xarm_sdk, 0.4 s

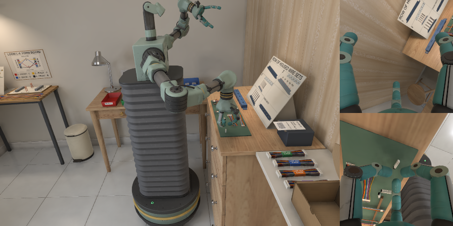R 403 -388 993, 0 0 -100, -98 17 0, 17, tips 0 -17 133, 14 8 132, -14 8 132. L 408 246 1430, 77 -40 -49, -57 -79 -25, 142, tips 0 82 147, 71 -41 147, -71 -41 147. Base. Camera 228 -1411 1588, -9 89 -45, 99 5 -9
right.set_servo_cartesian([403.3, -388.4, 992.7, 180.0, 0.1, -100.0])
right.set_gripper_position(103)
right.move_thumb(0.0, -16.9, 132.6)
right.move_index(14.2, 8.3, 132.1)
right.move_middle(-14.2, 8.2, 132.1)
left.set_servo_cartesian([407.7, 245.5, 1429.8, -152.9, -56.4, -58.8])
left.set_gripper_position(850)
left.move_thumb(0.0, 82.0, 146.6)
left.move_index(71.1, -41.1, 146.5)
left.move_middle(-71.1, -41.0, 146.5)
base.move(0.0, 0.0, 0.0)

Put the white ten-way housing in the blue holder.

right.set_servo_cartesian([403.4, -387.7, 987.4, 179.9, 0.1, -100.0])
right.move_index(14.8, 8.3, 132.4)
right.move_middle(-14.8, 8.3, 132.4)
left.set_servo_cartesian([407.4, 245.6, 1429.9, -153.0, -56.5, -58.8])
base.move(0.0, 0.2, 0.0)
